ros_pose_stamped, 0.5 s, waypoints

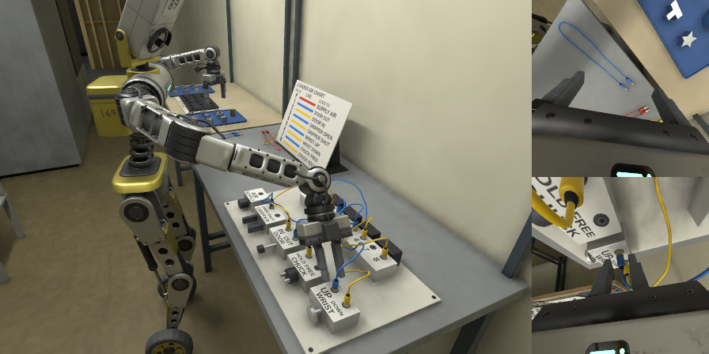R 501 -638 962, 11 -58 -81, 98 18 0, 26. L 261 440 1067, 0 0 -100, 64 77 0, 110. Base. Camera 281 -1121 1491, 12 86 -49, 99 -14 0
right_pose: {position: {x: 0.5008, y: -0.6375, z: 0.9617}, orientation: {x: 0.610, y: 0.730, z: -0.196, w: 0.237}}
right_gripper: {position: 0.0260}
left_pose: {position: {x: 0.2606, y: 0.4397, z: 1.0672}, orientation: {x: -0.341, y: -0.940, z: 0.000, w: 0.000}}
left_gripper: {position: 0.1100}
base: {forward: 0.0000, left: 0.0000, turn_left: 0.000}

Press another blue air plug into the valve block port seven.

right_pose: {position: {x: 0.4816, y: -0.5868, z: 1.0782}, orientation: {x: 0.625, y: 0.749, z: -0.141, w: 0.170}}
left_pose: {position: {x: 0.2602, y: 0.4399, z: 1.0669}, orientation: {x: -0.341, y: -0.940, z: 0.000, w: 0.000}}
base: {forward: -0.0001, left: 0.0000, turn_left: 0.000}
